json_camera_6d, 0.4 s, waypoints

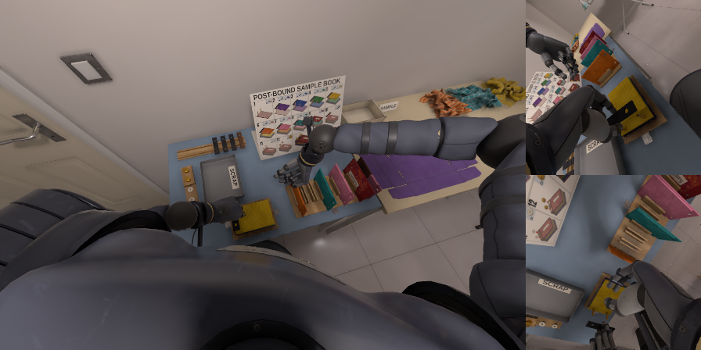R 61 7 620, -79 38 48, 60 35 72, 17, tips 15 31 124, 23 62 125, 6 63 125, -9 40 66, -21 39 59. L -103 148 627, -4 30 95, -96 24 -11, 10, tips 15 -29 124, 16 -65 125, 7 -43 68, -10 -41 61, -21 -41 55. Base. Head 13 63. Camera 736, 0 -45 -89
{"right": {"position": [0.061, 0.007, 0.620], "rotation": [-0.103, -0.857, 0.505, 0.603, 0.351, 0.717], "gripper": 0.017, "thumb": [0.015, 0.031, 0.124], "index": [0.023, 0.062, 0.125], "middle": [0.006, 0.063, 0.125], "ring": [-0.009, 0.040, 0.066], "little": [-0.021, 0.039, 0.059]}, "left": {"position": [-0.103, 0.148, 0.627], "rotation": [0.262, 0.924, -0.277, -0.964, 0.239, -0.112], "gripper": 0.010, "thumb": [0.015, -0.029, 0.124], "index": [0.016, -0.065, 0.125], "middle": [0.007, -0.043, 0.068], "ring": [-0.010, -0.041, 0.061], "little": [-0.021, -0.041, 0.055]}, "base": [0.000, 0.000, 0.000], "head": [0.234, 1.100]}

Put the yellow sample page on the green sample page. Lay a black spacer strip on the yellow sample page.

{"right": {"position": [0.094, -0.010, 0.627], "rotation": [-0.158, -0.850, 0.503, 0.878, 0.112, 0.465], "gripper": 0.017, "thumb": [0.015, 0.031, 0.124], "index": [0.023, 0.063, 0.125], "middle": [0.007, 0.062, 0.125], "ring": [-0.010, 0.040, 0.065], "little": [-0.021, 0.039, 0.059]}, "left": {"position": [-0.103, 0.148, 0.627], "rotation": [0.262, 0.924, -0.277, -0.964, 0.239, -0.112], "gripper": 0.000, "thumb": [0.015, -0.033, 0.123], "index": [0.015, -0.061, 0.124], "middle": [0.007, -0.043, 0.068], "ring": [-0.011, -0.041, 0.061], "little": [-0.021, -0.040, 0.055]}, "base": [0.000, 0.000, 0.000], "head": [0.233, 1.100]}
